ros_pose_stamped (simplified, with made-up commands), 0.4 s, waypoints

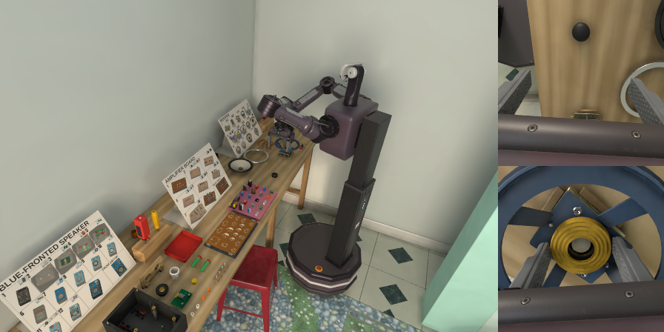R 472 -57 859, -1 0 -100, 89 -45 0, 69. L 364 179 1010, 0 0 -100, 96 28 0, 110. Base. Camera -634 1457 1964, 58 -59 -57, -70 -71 3
right_pose: {position: {x: 0.4724, y: -0.0570, z: 0.8588}, orientation: {x: -0.853, y: -0.522, z: 0.004, w: 0.001}}
right_gripper: {position: 0.0693}
left_pose: {position: {x: 0.3642, y: 0.1793, z: 1.0100}, orientation: {x: -0.602, y: -0.799, z: -0.001, w: 0.001}}
left_gripper: {position: 0.1100}
base: {forward: 0.0000, left: 0.0000, turn_left: 0.000}

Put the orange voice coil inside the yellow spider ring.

right_pose: {position: {x: 0.4724, y: -0.0570, z: 0.8688}, orientation: {x: -0.856, y: -0.517, z: 0.001, w: -0.002}}
right_gripper: {position: 0.0818}
left_pose: {position: {x: 0.3641, y: 0.1794, z: 1.0095}, orientation: {x: -0.606, y: -0.796, z: 0.001, w: -0.002}}
base: {forward: 0.0001, left: 0.0000, turn_left: 0.000}
